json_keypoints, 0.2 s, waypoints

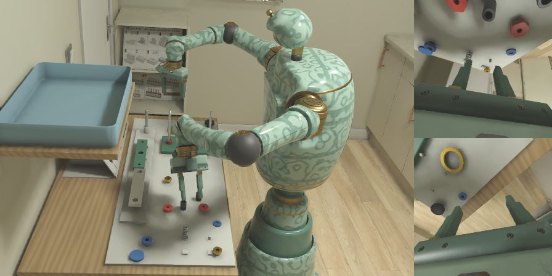R 480 -346 142, -1 -1 -100, 86 -51 -1, 84. L 410 335 105, -13 55 -82, -97 -23 0, 42. Base. Camera 474 1469 964, -7 -86 -50, -100 5 7
{"right": {"points": [481.1, -345.2, 262.3, 435.2, -319.3, 142.6, 524.8, -372.4, 142.0]}, "left": {"points": [425.2, 269.0, 203.9, 379.6, 328.4, 105.2, 440.2, 342.5, 105.3]}, "base": [0.0, 0.0, 0.000]}

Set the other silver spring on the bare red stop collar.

{"right": {"points": [480.9, -344.5, 262.1, 435.1, -318.7, 142.3, 524.7, -371.7, 141.9]}, "left": {"points": [411.1, 347.3, 204.6, 393.9, 420.4, 106.0, 455.1, 408.9, 106.4]}, "base": [0.3, -0.2, 0.000]}
